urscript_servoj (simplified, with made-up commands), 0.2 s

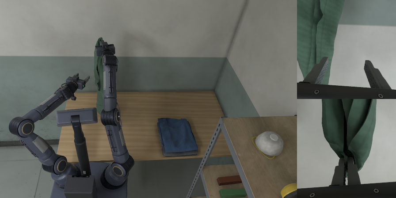R joints -59 38 -75 33 41 45 -15, 625 -44 761, 95 29 -7, -29 96 0, 4. L joints -25 3 3 99 -76 15 59, 558 88 538, 94 -30 -17, 30 95 0, 70. Torso joints 518. Base. Camera -730 -224 1603, 71 -8 -70, -3 -100 8
right: servoj([-1.0215, 0.6622, -1.3019, 0.5709, 0.7075, 0.7786, -0.2546])
right: rq_move(246)
left: servoj([-0.4310, 0.0536, 0.0557, 1.7255, -1.3185, 0.2557, 1.0294])
left: rq_move(93)
set_torso([0.518])
set_base([0.000, 0.000, 0.0000])

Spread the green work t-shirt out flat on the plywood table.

right: servoj([-1.0222, 0.6618, -1.3016, 0.5722, 0.7080, 0.7763, -0.2554])
right: rq_move(255)
set_base([0.000, 0.000, 0.0001])
